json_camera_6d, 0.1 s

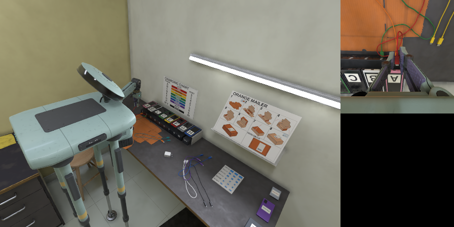R -332 -87 1744, -7 83 56, -73 -42 54, 11. Base. Camera 1808, 8 -83 -55
{"arm": {"position": [-0.332, -0.087, 1.744], "rotation": [-0.682, 0.369, -0.631, -0.728, -0.421, 0.541], "gripper": 0.011}, "base": [0.000, 0.000, 0.000]}

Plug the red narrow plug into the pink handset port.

{"arm": {"position": [-0.321, -0.062, 1.765], "rotation": [-0.690, 0.353, -0.632, -0.720, -0.421, 0.551], "gripper": 0.000}, "base": [0.000, 0.000, 0.000]}
